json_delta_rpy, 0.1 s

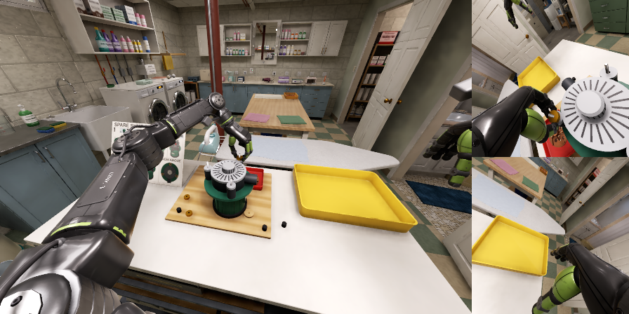R 578 -239 1209, -1 0 -100, 100 -4 -1, 96, tips 15 -12 123, 21 106 124, 4 106 125, -13 107 122, -28 104 102. L 584 276 1077, 1 1 -100, -16 99 1, 16, tips 13 -31 124, 24 -64 126, 6 -59 124, -10 -43 56, -22 -42 51. Base. Camera 105 42 1423, 74 39 -55, 47 -88 0

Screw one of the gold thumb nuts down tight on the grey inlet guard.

{"left": {"position": {"x": 0.0, "y": -0.2, "z": 1.2}, "grip": 0.21, "thumb": {"thumb_x": -0.1, "thumb_y": 2.3, "thumb_z": 0.0}, "index": {"index_x": 0.2, "index_y": -2.4, "index_z": 0.0}, "middle": {"middle_x": -0.1, "middle_y": -2.2, "middle_z": 0.0}}}
